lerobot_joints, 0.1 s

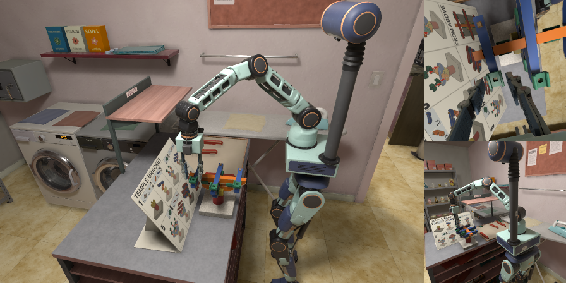R joints -19 44 36 74 -25 69 -37, 479 382 213, 0 0 -100, -100 -5 0, 46. Torso joints 430. Base. Camera 182 1160 844, 22 -84 -50, -97 -24 -3
{"j1.pos": -19.4, "j2.pos": 43.7, "j3.pos": 35.5, "j4.pos": 74.4, "j5.pos": -25.3, "j6.pos": 69.4, "j7.pos": -36.7, "grip.pos": 33, "t1.pos": 430.3, "forward.pos": 0.0, "left.pos": 0.0, "turn_left.pos": 0.0}

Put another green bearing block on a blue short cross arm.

{"j1.pos": -17.8, "j2.pos": 41.4, "j3.pos": 36.1, "j4.pos": 75.3, "j5.pos": -24.3, "j6.pos": 70.7, "j7.pos": -37.8, "grip.pos": 33, "t1.pos": 430.4, "forward.pos": 0.0, "left.pos": 0.0, "turn_left.pos": 0.0}
